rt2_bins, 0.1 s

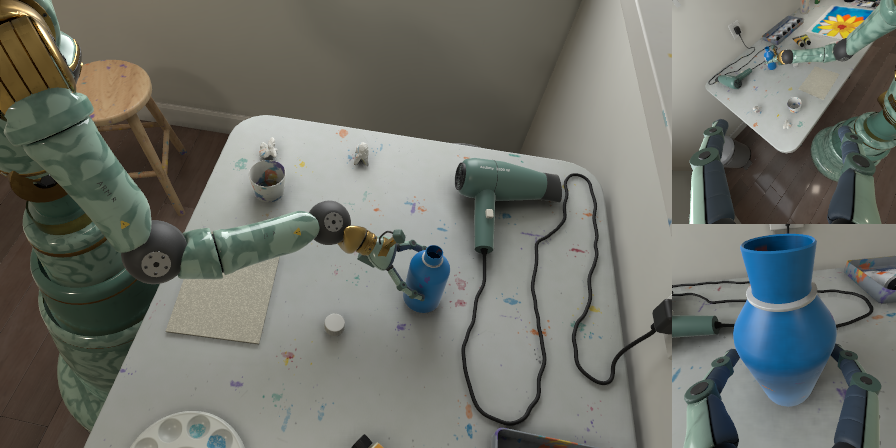R 431 -494 67, 59 -69 -42, -76 -65 0, 70, tips 0 -41 96, 0 40 97. L 359 99 416, 0 -81 -59, -97 14 -19, 83, tips 0 50 96, 0 -49 97. Camera 52 -788 787, 35 50 -79, 83 -55 2

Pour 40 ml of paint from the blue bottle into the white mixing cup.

0 128 128 128 128 128 128 64 128 129 128 128 127 128 128 128 128 128 128 128 0 128 128 128 128 128 128
